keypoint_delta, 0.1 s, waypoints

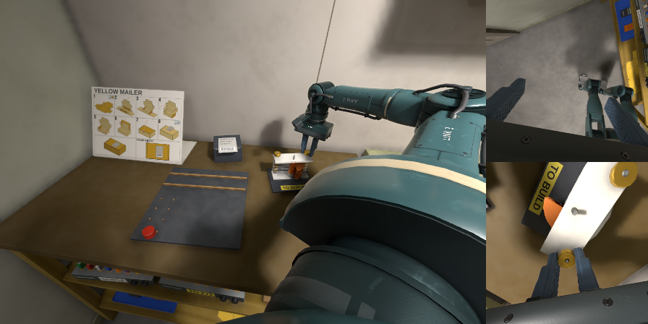R 235 387 579, 0 100 0, -73 0 68, 22. L -559 142 -150, 0 100 0, 67 0 74, 110. Base. Head -48 37. Camera 500, 0 60 80, 100 0 0

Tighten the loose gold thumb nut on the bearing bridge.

R500500500471500496529500504 L500500500 B500500500 E502500
